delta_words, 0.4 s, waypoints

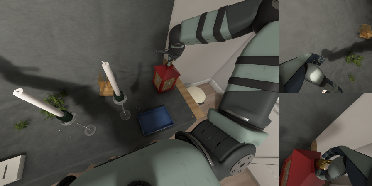R 184 448 483, 0 100 -1, 42 1 91, 38, tips 13 14 104, 20 65 105, 5 65 106, -8 34 55. L -643 167 88, 0 100 0, 15 0 -99, 81, tips 13 10 103, 18 -89 104, 3 -90 105, -11 -90 102. Base. Head -20 59. Camera 686, 0 86 51, 100 0 0

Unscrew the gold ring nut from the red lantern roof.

R left 3 up 1 cw 28 open 1t500500500i501500500m500500500r500500500 L right 0 ccw 1t500500500 B500500500
